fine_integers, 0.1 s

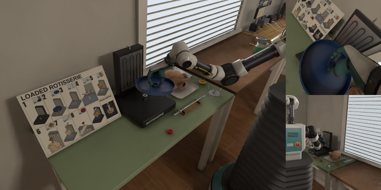R 580 -457 1003, 10 10 -99, 70 -71 0, 28, tips 16 24 124, 24 67 125, 6 67 125, -10 43 56, -22 42 51. Base. Camera 1029 347 1609, -34 -73 -60, -91 42 1
58021,-45742,100328,-28496,-11679,-2015,2777,1638,2407,12426,2419,6705,12522,591,6661,12514,-1034,4302,5602,-2212,4204,5068,0,0,0

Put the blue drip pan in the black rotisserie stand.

58193,-45730,100316,-28492,-11678,-2015,1283,1713,4212,11929,2284,5781,12273,588,5821,12217,-1068,4248,5585,-2160,4162,5082,13,-1,-1
